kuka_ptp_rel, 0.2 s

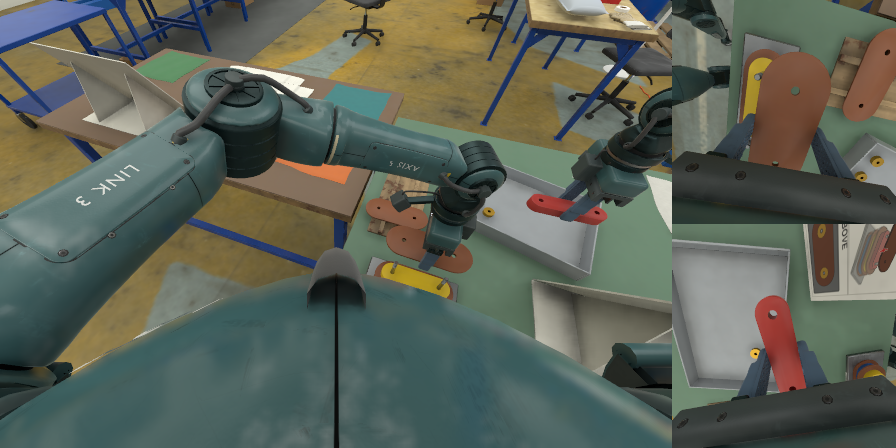R joints 101 78 -112 95 -89 79 -55, 423 -463 1020, 0 0 -100, -95 32 0, 35. L joints 88 -21 -108 69 -85 73 -22, 357 -186 970, 0 0 -100, 93 -36 0, 71. Torso joints 502. Base. Head 0 55. Camera 102 0 1419, 57 0 -82, 0 -100 0

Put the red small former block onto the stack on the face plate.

R: GRIP(0.0)
L: PTP_REL {A1 0.34, A2 0.95, A3 -0.37, A4 3.79, A5 -0.69, A6 -0.67, A7 2.87}
L: GRIP(61.0)
